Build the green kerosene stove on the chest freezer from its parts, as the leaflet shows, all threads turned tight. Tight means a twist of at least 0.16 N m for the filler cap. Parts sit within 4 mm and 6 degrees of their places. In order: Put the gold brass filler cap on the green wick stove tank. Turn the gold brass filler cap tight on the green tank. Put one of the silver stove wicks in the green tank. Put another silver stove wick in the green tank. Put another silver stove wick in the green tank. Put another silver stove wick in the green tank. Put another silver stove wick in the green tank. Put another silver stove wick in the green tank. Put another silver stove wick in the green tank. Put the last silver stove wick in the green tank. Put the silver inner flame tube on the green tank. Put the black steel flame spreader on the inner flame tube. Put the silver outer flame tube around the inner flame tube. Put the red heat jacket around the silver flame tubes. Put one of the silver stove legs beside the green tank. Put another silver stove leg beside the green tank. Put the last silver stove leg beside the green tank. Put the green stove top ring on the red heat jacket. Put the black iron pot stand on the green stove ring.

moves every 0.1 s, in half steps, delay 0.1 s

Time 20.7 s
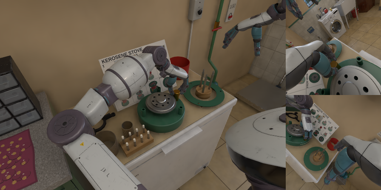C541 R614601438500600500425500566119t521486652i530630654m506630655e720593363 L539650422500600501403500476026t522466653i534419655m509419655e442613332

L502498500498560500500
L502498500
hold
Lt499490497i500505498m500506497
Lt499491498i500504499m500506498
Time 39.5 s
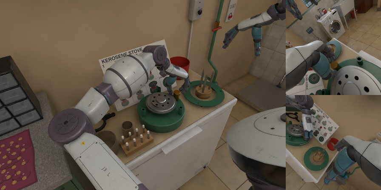C541 R614601438500600500425500566119t521486652i530630654m506630655e720592363 L540650421499600500404500470039t516472652i534411654m509412653e443613333

Lt504499501i500501500
L500502498500498500500t503498501i500504500m500504501
L502504498500494500500t503497500i500502500m500501500
L502504498500490500500t502490499i499506499m500505499
L500502498500486498500t501502500i500501500m500501500
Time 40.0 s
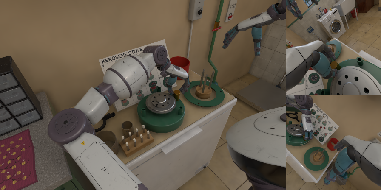C541 R614602438500600500425500566119t521486652i530630654m506630655e720592363 L540651421499600500405499468038t521470653i534412655m509411654e443612332

L500500500500466500500m500501500
L502500500500440500500t500504501e482448468
L502500498502424500500t501504501
L499500496502420500500t501504501
L500500498502422500500e503422475
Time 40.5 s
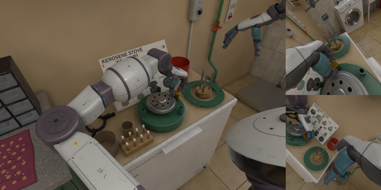C541 R614602438500600500425500566119t521486652i530630654m506630655e720593363 L540651421500600499427499431037t521471653i534413655m509412654e440604327

L500502500502422500500e513438490
L500500500502422502500e511486509
L502502500502420502500t499500500e518516528
L502500502502412502500t500499500
L502500502502422502500t500498500
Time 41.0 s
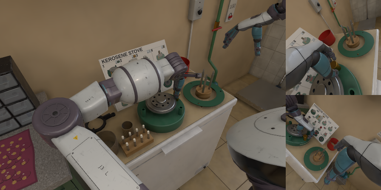C541 R614601438500600500425500566119t521486652i530630654m506630655e720592363 L540651421500600499480499402040t522473654i534413655m509412654e442595326

L502496500502454502500
hold
hold
hold
hold
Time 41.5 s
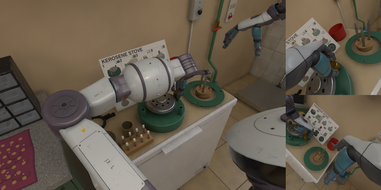C541 R614601438500600500425500566119t521486652i530630654m506630655e720592363 L540651421500600500515500401038t522472654i534413655m509412654e447592331

hold
L502502502500504502500t500496500i500503500m500503500
L500502502500506500500t500494500i500505500m500505500
L500502500500508500500t500494500i500505500
L498500500500508500500t500499500i500505500m500505500
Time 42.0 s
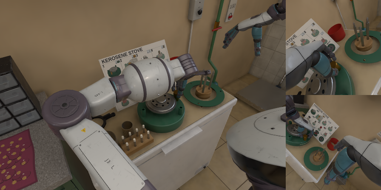C541 R614602438500600500425500566119t521486652i530630654m506630655e720592363 L540651421500600500512500401032t522468654i534416655m509416654e447592331

L500500500500510500500i500505500m500505500
L500500502500514500500i500503500m501500500
L500500500500522500500t500489498i499503499m500502499e489506489
L498500500500530500500t501479494i499507497m500506497
L498500500500534498500t501473492i498510497m499510496
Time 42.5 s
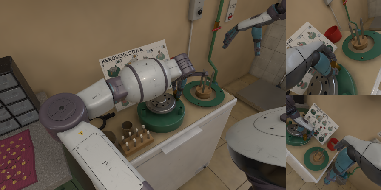C541 R614602438500600500425500566119t521486652i530630654m506630655e720592363 L540651421499600500502500400028t522468654i534420655m509418654e445594330

L498498502500532498500
L498498502500522498500t499477493
Lt498477493
Lt497477493
Lt496477493i499511497
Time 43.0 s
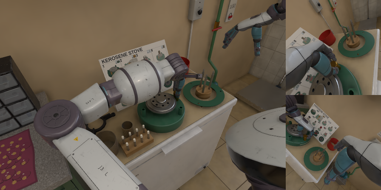C541 R614601438500600500425500566119t521486652i530630654m506630655e720593363 L540651421500600500481500402024t526465653i533420655m508420654e441598327

hold
L500498502500516500500e495500495
L500498502500542500500
L500498502500562500500t495477493i499510497
L500498502500570500500
L498498502500572498500t491478493e493548505
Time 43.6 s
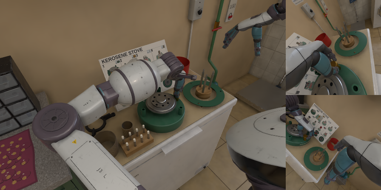C541 R614601438500600500425500566119t521486652i530630654m506630655e720593363 L540651421499600500459499409023t528464653i534420655m508420654e439601326

L497498504500570498500
L497496504500566498500t487480493i499507498
L497496506500560498500
L497498506500544498500t485480493m501509497
L497496506500524500500m501511496
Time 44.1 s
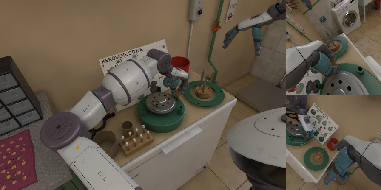C541 R614601437500600500425500566119t521486652i530630654m506630655e720592363 L540651421499600500417500445019t530461653i534425653m508418654e440613329

L498496502498508500500t486483493i500501499m500512495
hold
Lt488485494i499502499m500511496
hold
hold
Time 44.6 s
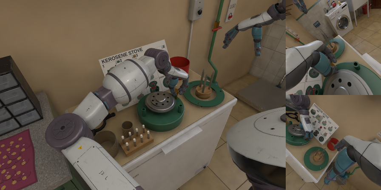C541 R614601438500600500425500566119t521486652i530630654m506630655e720592363 L540652421500600500412500453015t522459652i533429652m509418654e441616331

L499494504t494490496m500509497
Lt498497499i500499500m500503499
L499492504t500501500m499500500
Li500498500m499499500e500488498
hold
Lt498500500i500498501m500499500
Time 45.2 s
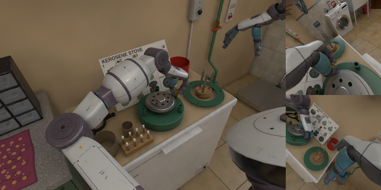C541 R614602438500600500425500566119t521486652i530630654m506630655e720592363 L540651421500600500411500454018t524461652i532429651m509416655e441615331

L498498500t498502500i501496501m500497500
Lt498509500i501490501m500493499
Lt497515500i501486502m500491499
Li501487502m500494500
Lt499507501i501491502m500499501
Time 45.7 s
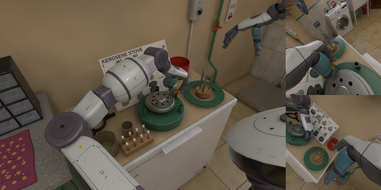C541 R614602438500600500425500566119t521486652i530630654m506630655e720592363 L540650421500600500411500454035t522469652i533419653m509409654e441614331

L500498500t499506502
L498482500t500506501i500498500m500502500
L498462500t500507501i500499500
L500448500t500503500
L502450500t500499500
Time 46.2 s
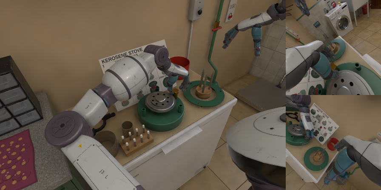C541 R614602438500600500425500566119t521486652i530630654m506630655e720592363 L540647421500600500411500454047t521477653i534410654m509409654e441613331

L502468500
L500488500t500498500
hold
hold
hold
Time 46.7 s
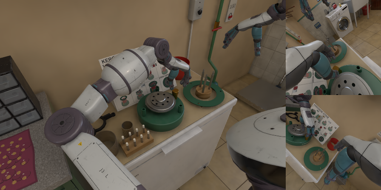C541 R614602438500600500425500566119t521486652i530630654m506630655e720592363 L540640421500600500411500454046t521476653i534409655m509409654e442610331

hold
Li500499500
Lt500504501i499494502m500505498
Lt500515502i496481503m498521485
Lt500527501i493474501m498535461
Lt501528499i494474498m500528450
Lt501522496i493480495m501513459
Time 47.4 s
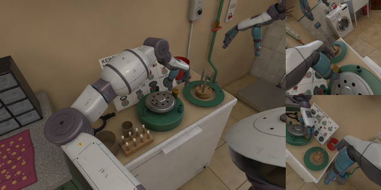C541 R614602438500600500425500566119t521486652i530630654m506630655e720592363 L540640421500600500411500454059t521491656i530390658m507433636e442610331

Lt500512497i494489496m501503482
Lm501501493
Lm500500496
hold
hold
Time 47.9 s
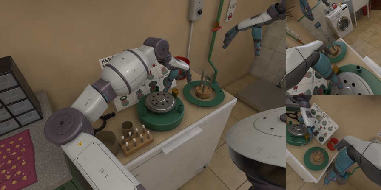C541 R614602438500600500425500566119t521486652i530630654m506630655e720592363 L540640421500600500411500454084t521513652i522371653m508446596e442610331

hold
hold
L486498486502492500500t500497501i500510502e483486478
L470496470502484500500t500494501i500514502
L451492452504474499500t500491501i500515501
L444492441502468498500t500490500i500512500
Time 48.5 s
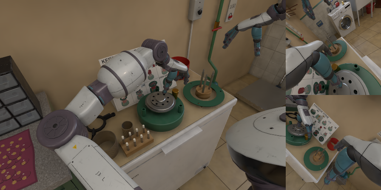C541 R614602438500600500425500566119t521486652i530630654m506630655e720593363 L536639418500600501415500447074t522509653i522382654m508446593e439608327

L437492434504464497500t500490500i500510500e437484403
L435494432502464498500t500490500i500510500e440482399
L432494430502464498500t500489500i500511500e446484396
L430498429502464498500t500489500i500511500e447492390
L428508427504464497500t500489500i500511500e453498387
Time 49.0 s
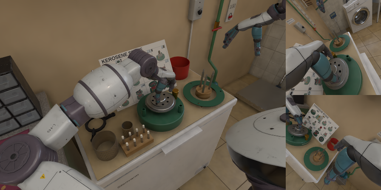C541 R614601438500600500425500566119t521486652i530630654m506630655e720593363 L522638403501600503433503426052t522494653i522398654m508446593e424604304

L428516427502464498500t500489500i501511500
L435526432502464498500t500489500i501511500
L442532441502464500500t500490500i501511500
L449538446502466500500t500490500i501510500
L451540450502466500500t500490500i500504500e484516423
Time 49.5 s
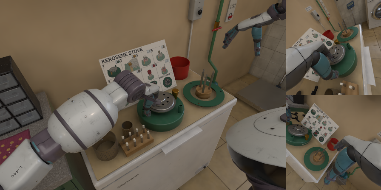C541 R614601438500600500425500566119t521486652i530630654m506630655e720593363 L504643384502600507463507408024t521476653i523417654m508446593e414607277

L458538455502470498500t500490500i500504500e489514433
L465534464502476500500t500497500i500499500e493510446
L477526475500484500500t500496499i501507499m500500499e495508464
L486516486500490500500t500499500i500500501m501500500e497506478
L493506495t500496500i500500501e499506492
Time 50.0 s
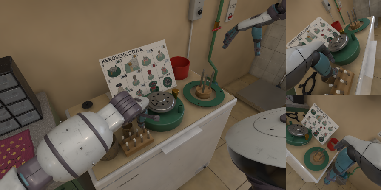C541 R614601438500600500425500566119t521486652i530630654m506630655e720593363 L495652375501600509483509402011t522466653i524424654m508446592e411611261

Lm500500501
L500500500t500496499i500505498m499500500
Lt500498500i500500499
Li500499500
hold
L500500500500498500500
hold
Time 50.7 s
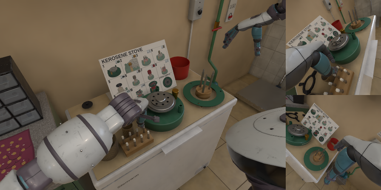C541 R614601438500600500425500566119t521486652i530630654m506630655e720592363 L495652374501600509484509402007t522462653i524423655m508446593e411611260

hold
hold
L502510502
L502520502
L502532502498502500500
L500536500
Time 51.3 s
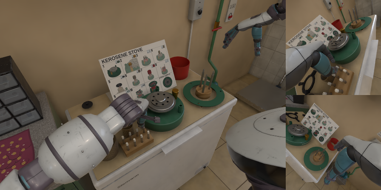C541 R614601438500600500425500566119t521486652i530630654m506630655e720592363 L495653375501600509485509402007t522462653i524422655m508446593e411612260

L500532500500500500500
L500522498
L500510500
hold
hold
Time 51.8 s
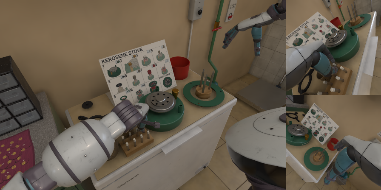C541 R614601438500600500425500566119t521486652i530630654m506630655e720593363 L495660375501600508485509402007t522462653i524422655m508446593e411615260

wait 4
L498498500
hold
hold
hold
L500502500t500497500i500503500
Lt499496500i500504500
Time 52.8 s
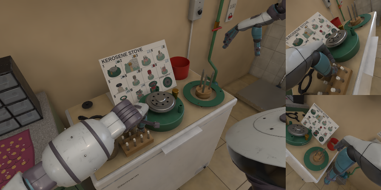C541 R614601438500600500425500566119t521486652i530630654m506630655e720593363 L495660375501600508485509402007t522462653i524422655m508446593e411615260

L500504500t499496500i500505500
Lt500496500i501505500
L500504500t500496500i500505500
Lt500496500i500505500
Lt500500499i500501500
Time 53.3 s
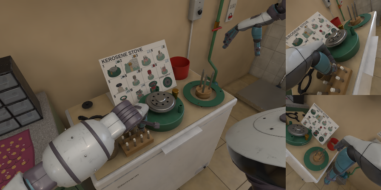C541 R614601438500600500425500566119t521486652i530630654m506630655e720593363 L495661375501600508485509402000t521456653i524429655m508446593e411616260

Lt501496499i501505498m501500499
Lt501491497i502509496m501501496
Lt501489497i502511496
Lm500500496
L500492500t501489497m500500496
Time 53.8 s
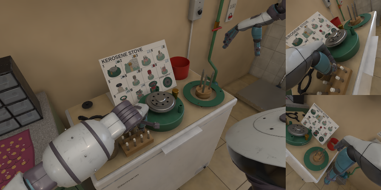C541 R614602438500600500425500566119t521486652i530630654m506630655e720593363 L495661375501600508485509402000t521455653i525431654m509447589e411616260

L500478500m500500496e502482500
L502454502m500500496
L505428505500498500500
L510408511500494500500t502490497m500500496
L513394519500492500500e513446535
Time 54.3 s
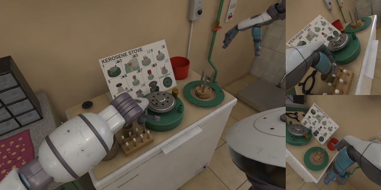C541 R614601438500600500425500566119t521486652i530630654m506630655e720592363 L495650375501600509485509401000t521454653i525431655m509446583e411611261

L520392530500492500500e519436550
L528396543500490500500m500499498e525434567
L538412560500488500500e529438583
L548436574498488500500e537442600
L556460587500490502500m500499499e545450609
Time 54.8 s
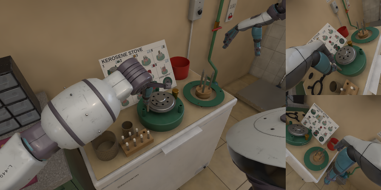C541 R614601437500600500425500566119t521486652i530630654m506630655e720592363 L501627384501600509493509401000t521454653i525431655m509445580e416597275

L561482595500490502500e547462611
L563504597502490500500e551478610
L561518597502490500500e554484606
L554532586502492502500e548494590
L543540567502492502500e537502570
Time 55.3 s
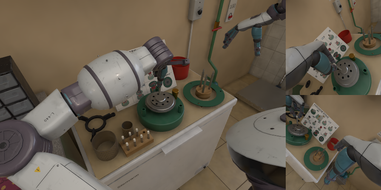C541 R614602438500600500425500566119t521486652i530630654m506630655e720592363 L517624409500600508503508400000t521454653i525431655m509444579e428588302

L528540545
L515532524
L506518511502498500500
hold
hold
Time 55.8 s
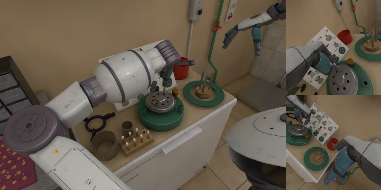C541 R614602438500600500425500566119t521486652i530630654m506630655e720592363 L522631418499600508506508400000t521454653i525431655m509444579e435589314

L500502500
hold
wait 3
L500504498
L500508498
L498512500
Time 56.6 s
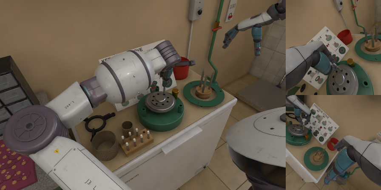C541 R614601438500600500425500566119t521486652i530630654m506630655e720592363 L522631418499600508506508401000t521454653i525431655m509444579e434589314

L498514500
L500520500
L500528500
L500540500
L500548500e494522503
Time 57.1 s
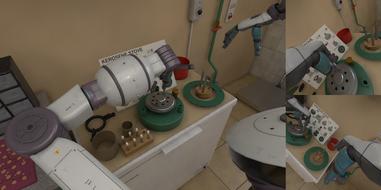C541 R614601438500600500425500566119t521486652i530630654m506630655e720592363 L522636418499600508506508401000t521454653i525431655m509444579e434592314

L500546500e494518501
L500536500e496512501
L500522500
L500512500
L500506500
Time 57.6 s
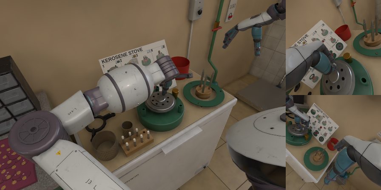C541 R614601438500600500425500566119t521486652i530630654m506630655e720592363 L522645418499600508506508401000t521454653i525431655m509444579e433596315

hold
hold
L500500500t502495499i501505499
Lt500501500i500501500
Li500500499
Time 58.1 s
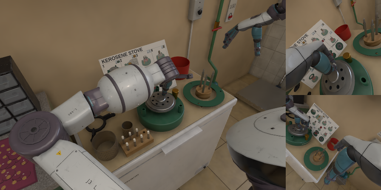C541 R614602438500600500425500566119t521486652i530630654m506630655e720592363 L522646418499600508506508401000t522454653i525430655m509444579e433596315

L500498500t500501500i500500499
Lt500501500i500499500
Lt500502500i500499500
Lt500505500i499495500m500500501
Lt500507500i499495500m500499504
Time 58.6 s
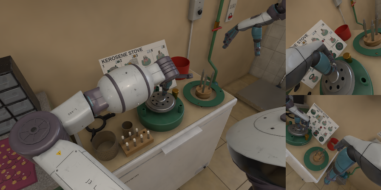C541 R614602438500600500425500566119t521486652i530630654m506630655e720592363 L522646418499600508506508401000t521456653i524428655m509444579e433596315

Lt500507500m500500506
Lt500506500i500498500m500501510
Lt500505501i500499500
Lm499499504
Lm500500503
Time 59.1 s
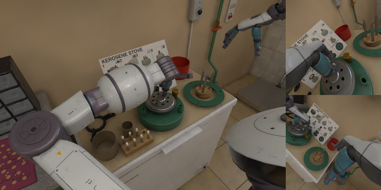C541 R614601438500600500425500566119t521486652i530630654m506630655e720592363 L522646418499600508506508401008t521463652i524423655m509445589e433596315

Lt500503501m500500502
L500500498
L500486498t500503501m500501502
L500464498
L497432496500502500500t500499500e500468486
L494412487t500497500e501458480
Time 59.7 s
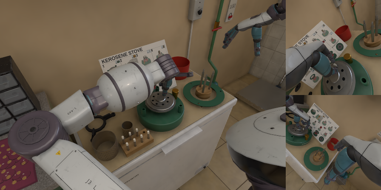C541 R614602438500600500425500566119t521486652i530630654m506630655e720592363 L522643418499600508506508401010t521465654i524422655m509446593e433595315

L483414460500504500500e484462454
L471438431500504500500t500498500e467478432
L460482410500504500500e455502419
L459518407e451522418
L463540416498504498500e456532423
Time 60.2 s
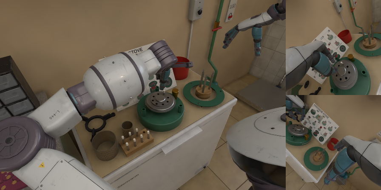C541 R614602438500600500425500566119t521486652i530630654m506630655e720593363 L517626406499600509503509400007t521462654i524422655m509446593e428588302

L469544430e463530430
L471546435498504500500e467530434
L474546437e469530435
L474546437e471532435
L474548437498502500500e473534433
